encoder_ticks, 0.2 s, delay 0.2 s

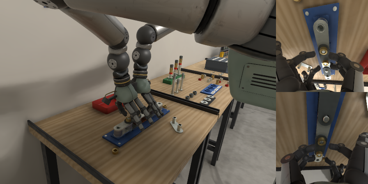R joints 98 12 -111 100 -60 10 -13, 446 39 65, -11 17 -98, -97 -22 7, 31, tips 0 -25 129, 23 99 132, 0 24 131, -23 103 129. L joints 102 32 -117 113 -58 9 -22, 443 95 65, -11 -18 -98, 98 -21 -7, 32, tips 0 26 129, 23 -102 129, 0 -24 131, -23 -102 129. Torso joints 767. Base. Camera 54 580 415, 55 -75 -36, -79 -61 6
3158,2180,786,3190,1368,2164,1898,31,0,-25,129,23,99,132,0,24,131,-23,103,129,3205,2407,715,3330,1389,2151,1799,32,0,26,129,23,-102,129,0,-24,131,-23,-102,129,767,0,0,2048

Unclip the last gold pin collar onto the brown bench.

3155,2184,783,3193,1371,2160,1895,27,0,-22,129,23,103,129,0,21,131,-23,102,129,3199,2402,712,3327,1390,2142,1799,27,0,23,129,23,-102,130,0,-20,130,-23,-102,130,767,0,0,2048
